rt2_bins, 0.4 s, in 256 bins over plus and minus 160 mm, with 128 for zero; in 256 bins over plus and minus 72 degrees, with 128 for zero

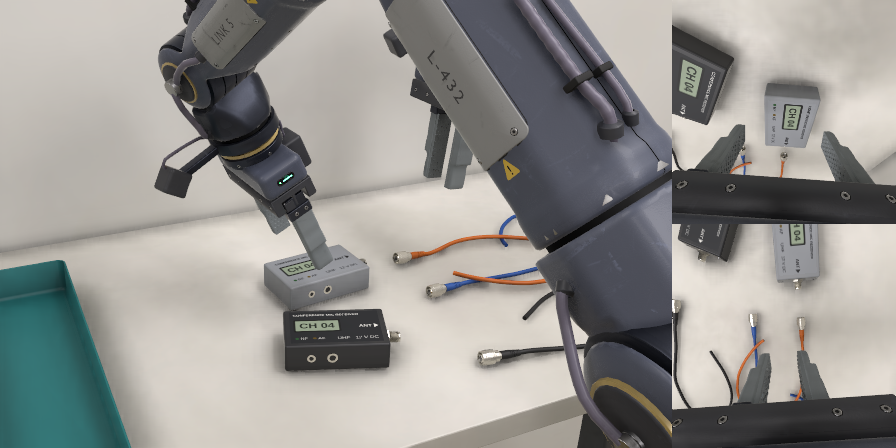R 559 56 922, -1 13 -99, 99 12 0, 28. L 561 232 873, 5 -42 -91, 99 11 1, 83. Camera -168 535 1263, 82 -39 -43, -42 -91 2

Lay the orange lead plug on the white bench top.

0 128 128 128 128 128 128 190 109 144 164 128 128 128 64
